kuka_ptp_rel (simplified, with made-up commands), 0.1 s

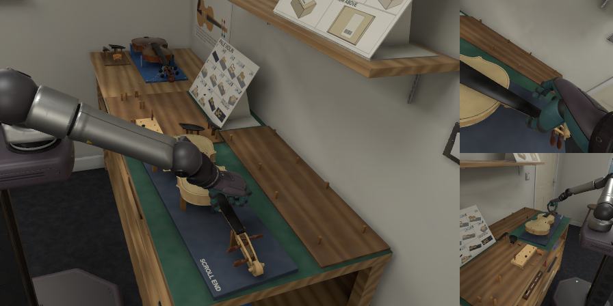R joints 89 63 63 93 -29 26 -33, 511 -319 123, 11 15 -98, 99 1 12, 45, tips 15 17 124, 23 76 125, 6 77 125, -10 40 66, -21 39 60. Torso joints 708. Base. Camera 159 -1068 775, 36 78 -52, 92 -37 8

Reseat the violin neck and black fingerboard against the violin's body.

PTP_REL {A1 -0.30, A2 0.59, A3 -0.59, A4 0.12, A5 -0.26, A6 -0.77, A7 -0.17}
GRIP(44.4)
